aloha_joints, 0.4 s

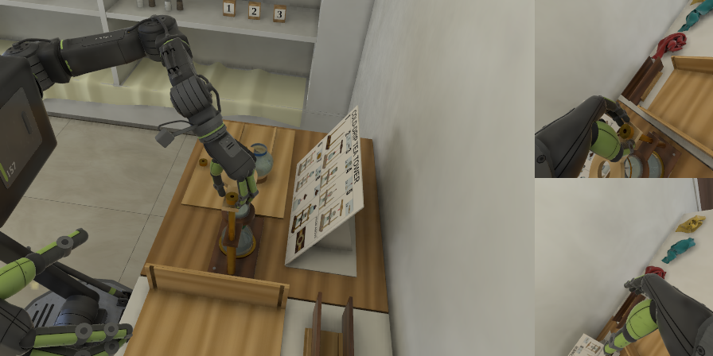R joints 62 102 -26 113 -85 58 -68, 442 -417 1306, 70 65 -29, 57 -75 -33, 96, tips 15 -12 123, 21 106 124, 4 106 125, -13 107 122, -28 104 102. L joints 103 16 -93 86 77 -65 46, 548 -44 1074, 0 1 -100, -87 49 0, 31, tips 15 -24 124, 24 -70 126, 6 -70 126, -10 -40 64, -22 -39 57. Torso joints 429. Base. Camera 607 -656 1699, 2 73 -68, 100 4 7
[1.798, 0.284, -1.617, 1.503, 1.336, -1.127, 0.803, 0.33, 0.015, -0.024, 0.124, 0.024, -0.070, 0.126, 0.006, -0.070, 0.126, -0.010, -0.040, 0.064, -0.022, -0.039, 0.057, 1.081, 1.778, -0.454, 1.973, -1.490, 1.007, -1.184, 1.00, 0.015, -0.012, 0.123, 0.021, 0.106, 0.124, 0.004, 0.106, 0.125, -0.013, 0.107, 0.122, -0.028, 0.104, 0.102, 0.429, 0.000, 0.000, 0.000]

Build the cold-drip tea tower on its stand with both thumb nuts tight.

[1.866, 0.060, -1.699, 1.383, 1.236, -1.541, 1.612, 0.33, 0.015, -0.024, 0.124, 0.024, -0.069, 0.125, 0.006, -0.070, 0.126, -0.010, -0.040, 0.066, -0.021, -0.039, 0.059, 1.080, 1.780, -0.457, 1.976, -1.491, 1.003, -1.182, 1.00, 0.015, -0.012, 0.123, 0.021, 0.106, 0.124, 0.004, 0.106, 0.125, -0.013, 0.107, 0.122, -0.028, 0.104, 0.102, 0.430, 0.000, 0.000, 0.000]
